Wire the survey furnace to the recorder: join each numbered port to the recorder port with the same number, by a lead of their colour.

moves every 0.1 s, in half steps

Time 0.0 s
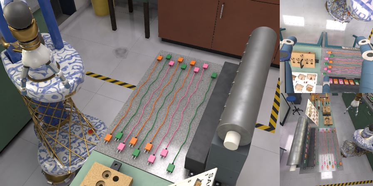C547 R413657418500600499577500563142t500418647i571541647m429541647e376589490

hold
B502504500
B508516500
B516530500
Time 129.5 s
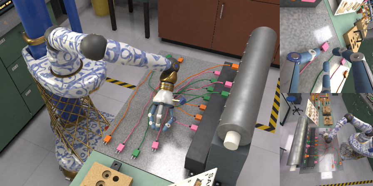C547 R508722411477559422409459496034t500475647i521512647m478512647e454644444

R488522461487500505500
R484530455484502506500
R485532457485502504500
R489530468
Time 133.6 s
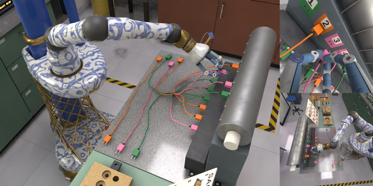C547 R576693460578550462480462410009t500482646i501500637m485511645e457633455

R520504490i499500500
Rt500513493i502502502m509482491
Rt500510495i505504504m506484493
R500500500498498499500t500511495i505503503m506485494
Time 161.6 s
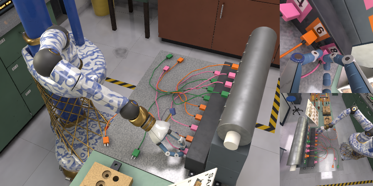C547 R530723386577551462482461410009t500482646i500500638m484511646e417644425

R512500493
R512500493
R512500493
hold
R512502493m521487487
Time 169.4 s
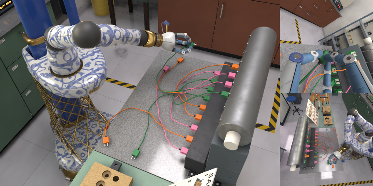C547 R553696509593533514528458414010t500482645i502501638m485512645e449633447

R616474425504552520500
R616476425502548528500e544456594
R614474428501546529500i497498498m515482489e549474592
R608478437503542526500e556502582
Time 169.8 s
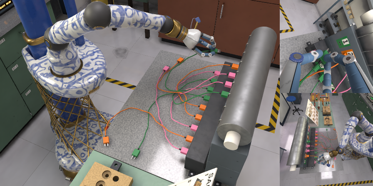C547 R577692493585550484505463407010t500482645i501501638m485512646e458625464

R590492452503532517500m514481489
R570508465502522510500
R552514474500514504500
R536512484499508502500
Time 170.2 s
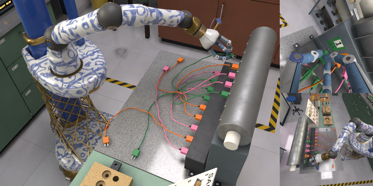C547 R590693485578556473494464407010t500482645i501501638m485511646e468632473

R520508492
Rt500513495i499500500m511482491
R502500501501500498500t500510496i502502502m508483493
R500500500
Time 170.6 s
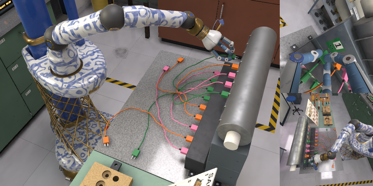C547 R592694485578556473493464407011t500481646i502501639m484510646e470634474

Rt500509496i505503503m505487495
Rt500508497i506503503m505490496
hold
R503500499497498501500t500507497
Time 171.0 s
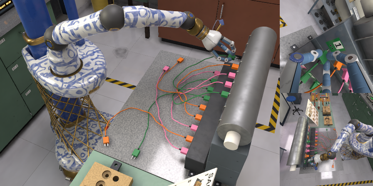C547 R592694484578556473493464407016t500481646i507505642m483510646e470634474

R505500498496498503500
R508500497496496505500
R508500497494496504500
R506500496
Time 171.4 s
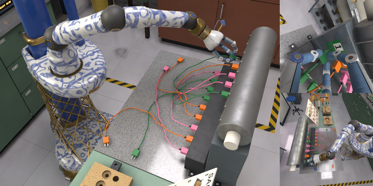C547 R593694484578557472496461408016t500481646i508505642m483510646e471636475

hold
R501500498499500502500
hold
hold
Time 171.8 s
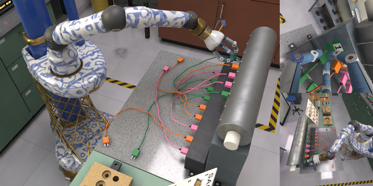C547 R593694484577557472497460408016t500481646i508505642m483510646e471636475

hold
R500498500497498501500
R502496501495498502500
R505496498
R511498496
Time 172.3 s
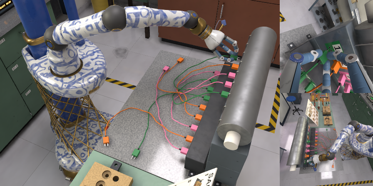C547 R594694484577557471498458409016t500481646i508505642m483510646e471636476

R512500494
R512500494
R512498494
R512500494
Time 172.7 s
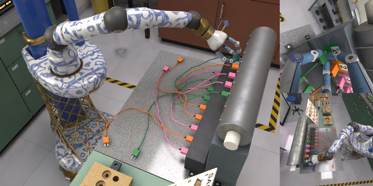C547 R596694483577557472498458409017t500480646i508505642m482510646e473639477

R512500493i499499499m508491495
R515502492t500510495i497498498m511490494
R512500493t500512495i495497497m513489493
R512500493t500514494i494496497m515489492
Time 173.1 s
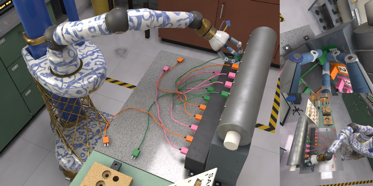C547 R598694482577557472498458409015t500480646i505503640m482509646e474640477

R515500492t500515493i494496496m517488490
R515502492t500517492i494496496m519487489
R515502492i496498497
Ri498499499m519488490
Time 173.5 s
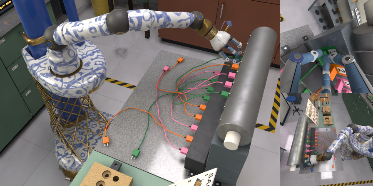C547 R599694481577558472498458409011t500481645i499499636m483509645e475642478

R511500496
hold
R509500495499498497500
hold
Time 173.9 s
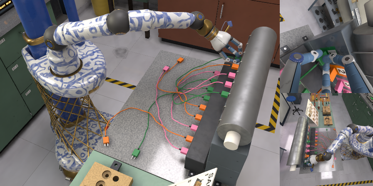C547 R599694481577558472498458409011t500481645i499499636m482509645e475642478

hold
R506500496t500512495m515491493
R503500499t500504498m505497498
R501500498t500499500i501500500m499500500
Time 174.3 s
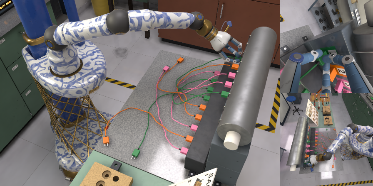C547 R599694481577557472498458409011t500481646i499499636m482510646e474641478

R501500498t500499500i501501500m499500500
R498500499500500500500t500498500i502501500m499500500
R495500502t500498500i503502501m498501500
R491500505t500497500i504502501m497501500
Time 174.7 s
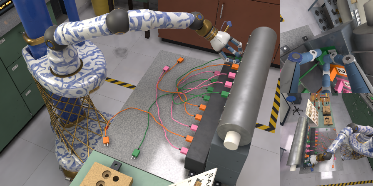C547 R599694481577557472498458409014t500478646i500500637m480511646e474641477

R486500506
R474494512i508504503m499501500
R461486517500498500500i513508506
R440470524500488500500t500499500i514509507
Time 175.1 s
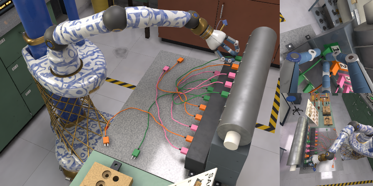C547 R594693484578557472499458409023t500476646i508504640m478512646e471635476

R417462529501478498500i512507506m500501501e433424459
R396486523500464496500t500499501i508505504e415428437
R380520518501450494500e406452413
R371544514501444494500i503502501e404490390
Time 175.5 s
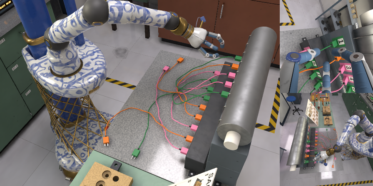C547 R574690489584553492519457412033t500475647i520512646m478513647e454622463

R371548514503442495500e406526377
R373546515502442496500
R375542515501442498500
R376542514499440502500
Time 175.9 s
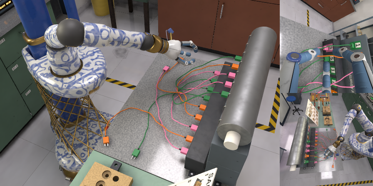C547 R547700493582551526551455426035t500475647i522513646m478513647e435628440

R379544513497440505500
R379544513497442510500
R387544514497444512500
R408550516496450509500
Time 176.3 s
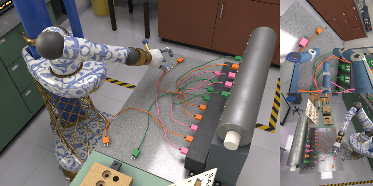C547 R521709497563556554578457454035t500475647i522513646m478513647e420631432

R438556519497460507500
R472554517500472504500
R498546514501484503500
R505526509
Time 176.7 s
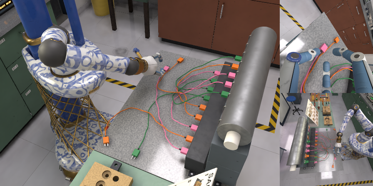C547 R513721501548558565587459472035t500475647i522513646m478513647e423638429

R503508504
R500500500
hold
R502500501t500502500i498499500m502499500
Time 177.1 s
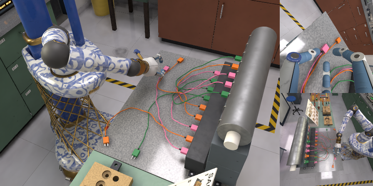C547 R513722501548559565587460472034t500475647i522513646m478513647e424638429

R504504502501498498500t500505498i496497498m505497498
R506510501504494497500t500503500i499499500m502499500
R507512499505492498500t500501500m501499500
R506512501506494496500t500504499i496498499m505497498
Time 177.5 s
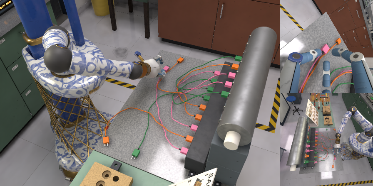C547 R514724502546556569588459475029t500478646i520512646m481511646e425642428

R508512502504494495500t500502500i500500501m501499500
R508512502504494495500t500504501i497498501m503498501
R509512500505494498500t500503501i498499501
R506512501505492498500t500505500i496498500m503498500
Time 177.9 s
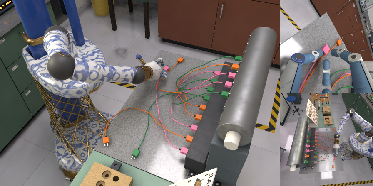C547 R516726502544552573588458477021t500483647i517510647m484509647e427649426

R506514501504492495500t500505500i495497500m505497500
R507514503504494495500t500504500m505497500
R507516503504496497500i496497500
R507518503503496499500t500504498i495497497m505497497
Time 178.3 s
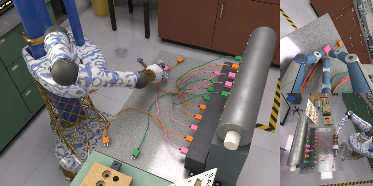C547 R517730503542549576588456480010t500487647i512507647m489506647e429655425

R505518503t500509496i490494494m510495494
R503518504t500497500i501501500m497502500
R502510505
Rt500492502i506504503
